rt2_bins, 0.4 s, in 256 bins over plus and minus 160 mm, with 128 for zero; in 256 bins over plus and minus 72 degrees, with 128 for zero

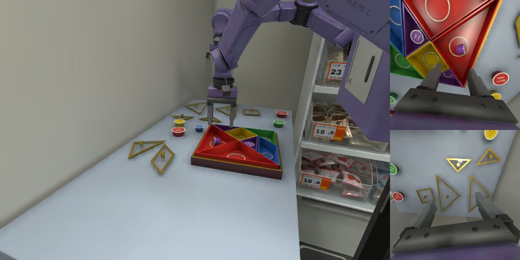R 570 -291 201, 0 0 -100, 96 27 0, 94. L 484 -14 78, 0 0 -100, 99 16 0, 63. Base. Camera 320 675 355, 32 -86 -40, -93 -36 1

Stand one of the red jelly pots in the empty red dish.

0 128 128 128 128 128 128 0 128 128 128 128 128 128 85 148 128 128
